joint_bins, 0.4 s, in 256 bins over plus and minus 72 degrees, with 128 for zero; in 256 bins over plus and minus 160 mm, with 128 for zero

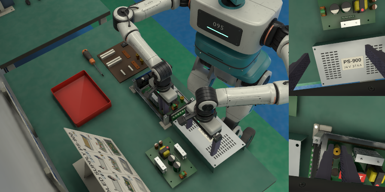R joints 94 20 -98 96 -87 83 -93, 444 -48 50, 0 0 -100, -22 -98 0, 16. L joints 112 34 -105 84 -72 90 -148, 519 191 167, 0 0 -100, -26 -97 0, 128. Torso joints 301. Base. Camera 1035 475 1267, -40 -43 -81, -65 75 -8

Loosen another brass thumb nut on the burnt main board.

127 128 130 128 127 129 40 0 128 128 128 128 128 128 128 255 127 128 128 128
